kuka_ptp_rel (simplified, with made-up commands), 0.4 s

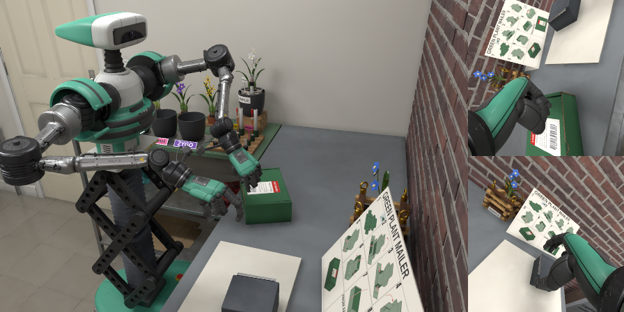R joints 76 83 -79 114 45 -41 52, 544 -345 1059, 32 0 -95, 95 0 32, 68, tips 15 5 124, 24 88 126, 6 88 125, -10 40 66, -21 39 59. L joints 108 10 -122 93 62 -46 58, 515 -61 971, 14 21 -97, -78 62 2, 0, tips 21 -44 80, 17 -48 125, 6 -43 74, -10 -41 66, -22 -39 60. Torso joints 330. Base. Camera 869 -1102 1650, -32 83 -45, 94 34 -4

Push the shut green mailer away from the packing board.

R: PTP_REL {A1 -0.03, A2 -0.02, A3 -0.02, A4 0.05, A5 -0.11, A6 -0.03, A7 0.10}
R: GRIP(68.2)
L: PTP_REL {A1 -1.77, A2 -4.39, A3 2.04, A4 -2.49, A5 -1.32, A6 -7.82, A7 -0.07}
